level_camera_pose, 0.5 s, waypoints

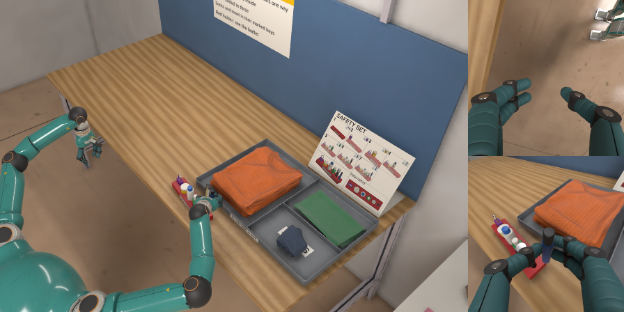R -99 1312 1181, 13 56 82, 99 1 -17, 9, tips 0 -12 144, 12 13 146, -12 14 146. L -636 1308 1412, -1 100 0, -49 0 -87, 42, tips 0 30 146, 12 -29 147, -12 -29 147. Base. Camera 1488, -1 68 74, 100 1 0
R475828545513556582599501483009t500500500i500500500m500500500 L341827603499600500451500413042t500500500i500500500m500500500 B500500500

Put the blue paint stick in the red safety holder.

R466842548512545589599492491000t500514493i500490496m500487495 Lt500499500
